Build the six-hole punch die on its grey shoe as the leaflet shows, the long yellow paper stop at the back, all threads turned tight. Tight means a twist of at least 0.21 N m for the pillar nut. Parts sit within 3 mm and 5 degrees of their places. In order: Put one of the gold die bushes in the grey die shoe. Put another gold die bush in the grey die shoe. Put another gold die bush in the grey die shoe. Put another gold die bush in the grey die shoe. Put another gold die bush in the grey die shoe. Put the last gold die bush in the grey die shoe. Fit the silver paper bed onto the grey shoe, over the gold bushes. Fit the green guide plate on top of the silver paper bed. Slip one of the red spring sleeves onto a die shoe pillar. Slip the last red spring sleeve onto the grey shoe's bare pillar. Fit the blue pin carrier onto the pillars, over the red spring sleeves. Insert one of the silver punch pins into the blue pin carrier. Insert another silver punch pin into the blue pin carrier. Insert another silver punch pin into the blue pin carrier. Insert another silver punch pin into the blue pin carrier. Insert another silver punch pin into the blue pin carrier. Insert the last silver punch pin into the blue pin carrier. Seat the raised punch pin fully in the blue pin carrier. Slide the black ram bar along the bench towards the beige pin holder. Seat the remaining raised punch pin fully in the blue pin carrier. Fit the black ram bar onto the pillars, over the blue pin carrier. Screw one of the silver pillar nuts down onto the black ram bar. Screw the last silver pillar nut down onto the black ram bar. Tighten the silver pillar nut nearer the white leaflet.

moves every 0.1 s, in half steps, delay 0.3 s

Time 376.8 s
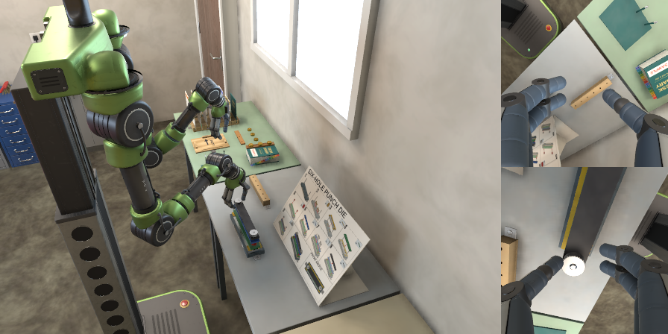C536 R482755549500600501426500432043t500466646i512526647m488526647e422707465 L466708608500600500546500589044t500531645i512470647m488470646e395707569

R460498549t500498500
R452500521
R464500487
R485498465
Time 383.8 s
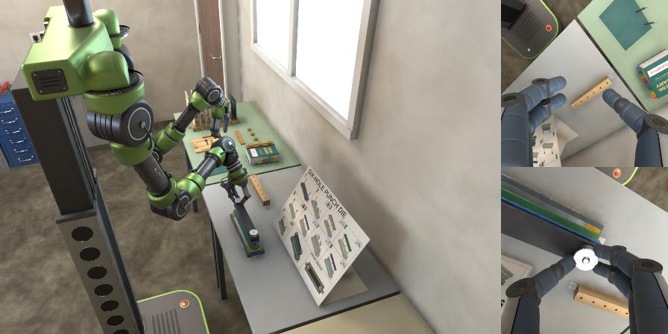C536 R484756554500600500424500565019t500482645i512519647m488516646e432703487 L466708607500600500546500589044t500531645i512470647m488470646e395707569

hold
Rt500526488i500476490
Rt500519492i500483494m500487495
R496496498t500506498i500495499m500496499
Rt500499500i500501500m500501500
Rt500498500i500502500m500502500
R496496498t500497500i500503500m500503500
Rt500497500i500504500m500505500
Rt500493500i500506500m500508500
hold
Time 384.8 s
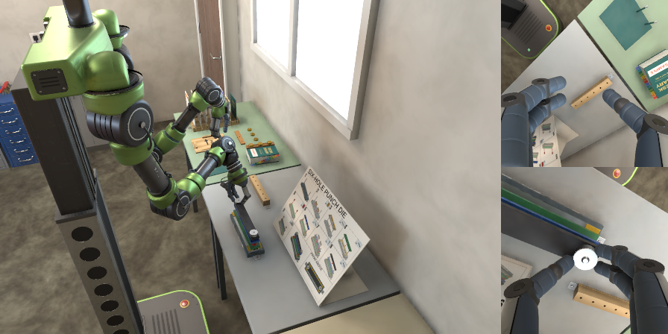C536 R484756554500600500424500565025t500478645i512522647m488519646e432703487 L466708607500600500546500589044t500531645i512470647m488470646e395707569

Rt500496500
hold
R499500498500492500500
R498500497500464500500
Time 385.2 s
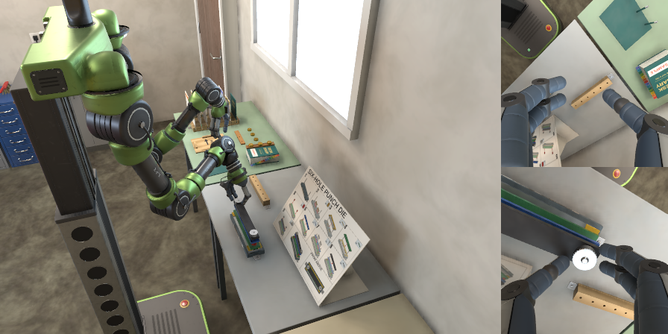C536 R483756554500600500424500565037t500472645i512527647m488526646e432703487 L466708607500600500546500589044t500531645i512470647m488470646e395707569

R498500497500432500500
R498498497500408500500
R499498498502398499500
R498498497502394499500
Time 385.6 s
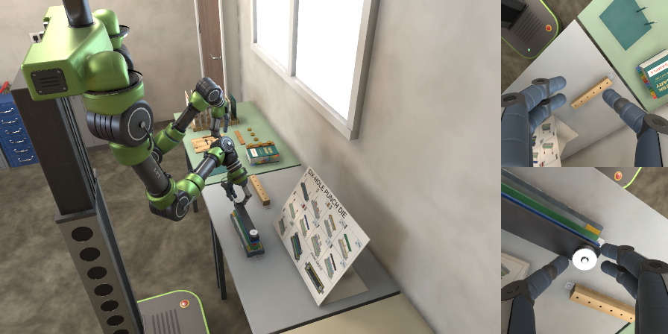C536 R483756554499600500418499557038t500472645i512527647m488527646e432703487 L466708608500600500546500589044t500531645i512470647m488470646e395707569

R501498497502394499500
R501498497502392499500
R499498498502392496500
R499498498502392496500
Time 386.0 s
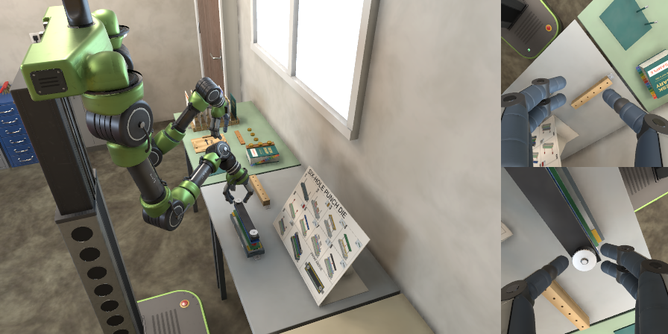C536 R483756554499600500400499505038t500472645i512527647m488527646e428705478 L465708607500600500546500589044t500531645i512470647m488470646e395707569

R499498498503400498500
R502496499502430499500
R502498499502462499500
hold
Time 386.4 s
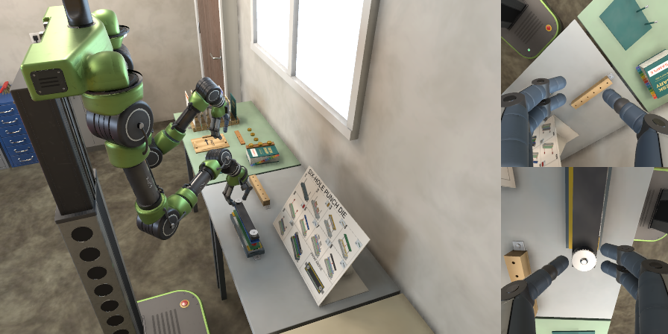C536 R483756554499600500415499447038t500472645i512527647m488527646e425707471 L466708607500600500546500589044t500531645i512470647m488470646e395707569

hold
hold
Ri500498499
R497498499t500505500i500494499m500496500
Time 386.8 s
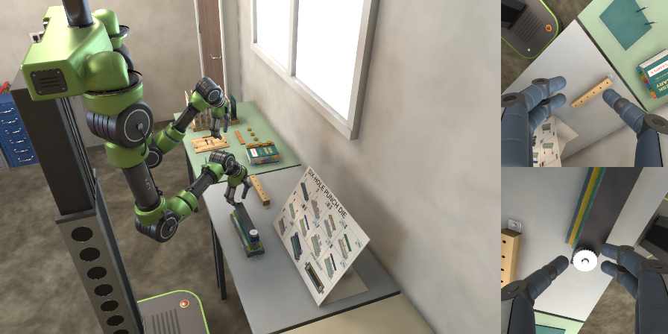C536 R483756554500600500430500429038t500472645i512527647m488527646e424707469 L466708607500600500546500589044t500531645i512470647m488470646e395707569

R496498500499500498500
Ri500495500
Rt500505500i500496500m500496500
Rt500505500i500496500m500496500
Ri500496500m500496500
